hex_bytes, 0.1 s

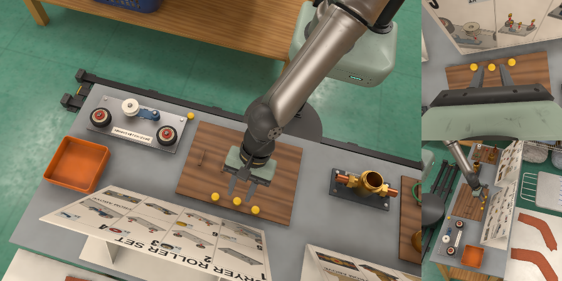R 98 777 230, -16 90 -40, -93 0 35, 35. Camera 843, 3 90 43, 100 -3 0

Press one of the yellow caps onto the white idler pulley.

7F97F580E8047FE7F3AEF
